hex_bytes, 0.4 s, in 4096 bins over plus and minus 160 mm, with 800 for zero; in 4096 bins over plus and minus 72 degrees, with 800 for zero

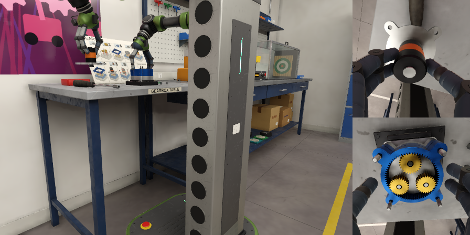R -183 -25 1193, 0 100 0, 66 0 75, 92, tips 0 -55 146, 12 54 146, -12 54 147. L -353 -84 944, 0 100 0, 46 0 89, 32, tips 0 25 144, 12 -24 146, -12 -25 146. Base. Camera 918, 0 20 98, 100 -1 0

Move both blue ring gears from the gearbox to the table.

8018088AE80080080044D800800800800800800800800800800800800800800800DB6800800800800800800800800800800800800
